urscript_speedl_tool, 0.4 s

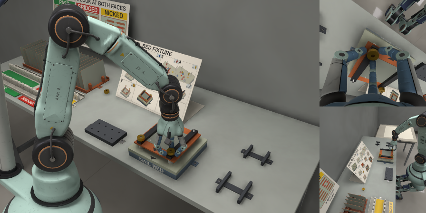R 12 753 828, 0 100 0, -80 0 60, 34, tips 0 -25 146, 21 12 146, -22 13 147. Base. Camera 853, -2 56 83, 100 4 0

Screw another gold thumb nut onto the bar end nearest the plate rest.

speedl(in_tool([0.000, -0.001, 0.000, 0.00, 0.00, -0.02]), a=5)
rq_move(204)
set_thumb([0.000, 0.013, 0.000])
set_index([-0.011, -0.006, -0.001])
set_middle([0.012, -0.008, 0.000])
set_base([0.000, 0.000, 0.000])
